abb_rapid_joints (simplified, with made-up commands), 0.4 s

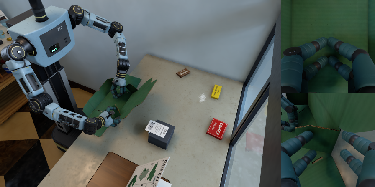R joints 29 18 -17 62 82 -78 33, 544 -107 51, 10 85 -52, 84 -35 -41, 44, tips 18 -31 130, 19 29 130, -19 29 130, -19 -29 130. L joints 54 38 -80 92 81 -55 47, 454 46 27, 1 -50 -87, -100 -1 -1, 0, tips 19 5 131, 19 -8 130, -19 -8 130, -19 7 130. Torso joints 794. Base. Camera 1007 -689 1024, -31 61 -73, 89 46 0
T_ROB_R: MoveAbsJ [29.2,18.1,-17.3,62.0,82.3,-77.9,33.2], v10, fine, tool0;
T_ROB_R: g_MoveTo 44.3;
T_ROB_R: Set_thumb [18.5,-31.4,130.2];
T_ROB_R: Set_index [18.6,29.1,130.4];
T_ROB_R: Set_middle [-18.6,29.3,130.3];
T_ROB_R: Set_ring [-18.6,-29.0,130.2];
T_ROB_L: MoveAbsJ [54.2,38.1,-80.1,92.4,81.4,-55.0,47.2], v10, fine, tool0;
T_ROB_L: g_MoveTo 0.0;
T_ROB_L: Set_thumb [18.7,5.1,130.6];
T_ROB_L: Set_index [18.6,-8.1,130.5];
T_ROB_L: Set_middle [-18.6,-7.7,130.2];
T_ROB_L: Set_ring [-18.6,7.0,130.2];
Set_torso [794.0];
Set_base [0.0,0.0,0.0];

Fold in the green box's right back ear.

T_ROB_R: MoveAbsJ [29.5,15.3,-16.5,58.5,83.6,-75.8,29.8], v50, fine, tool0;
T_ROB_R: g_MoveTo 43.3;
T_ROB_R: Set_thumb [18.4,-30.2,131.8];
T_ROB_R: Set_index [18.6,30.5,131.8];
T_ROB_R: Set_middle [-18.6,29.2,131.5];
T_ROB_R: Set_ring [-18.6,-29.1,131.3];
T_ROB_L: MoveAbsJ [53.2,37.5,-80.3,90.5,81.9,-54.0,45.4], v20, fine, tool0;
T_ROB_L: g_MoveTo 0.5;
T_ROB_L: Set_thumb [18.7,2.7,129.9];
T_ROB_L: Set_index [18.6,-4.7,128.9];
T_ROB_L: Set_middle [-18.6,-2.8,129.1];
T_ROB_L: Set_ring [-18.6,1.1,129.0];
Set_torso [792.9];
Set_base [0.1,0.0,0.0];
